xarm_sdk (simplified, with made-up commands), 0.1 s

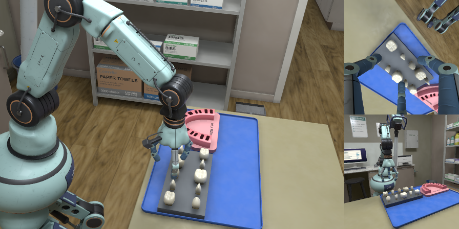R 382 -205 159, 0 -1 -100, 1 100 -1, 80, tips 0 -54 146, 39 23 147, -39 23 147. Base. Camera 246 -971 905, 13 80 -59, 99 -13 5
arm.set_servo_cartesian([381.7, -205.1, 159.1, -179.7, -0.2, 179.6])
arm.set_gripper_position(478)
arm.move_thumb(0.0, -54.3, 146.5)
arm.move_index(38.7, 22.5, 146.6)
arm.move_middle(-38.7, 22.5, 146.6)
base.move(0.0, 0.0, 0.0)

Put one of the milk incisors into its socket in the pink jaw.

arm.set_servo_cartesian([391.3, -202.0, 121.1, -179.7, 0.3, 179.5])
arm.set_gripper_position(363)
arm.move_thumb(0.0, -45.3, 146.4)
arm.move_index(28.7, 16.5, 146.6)
arm.move_middle(-28.7, 16.5, 146.6)
base.move(-0.1, -0.1, 0.0)
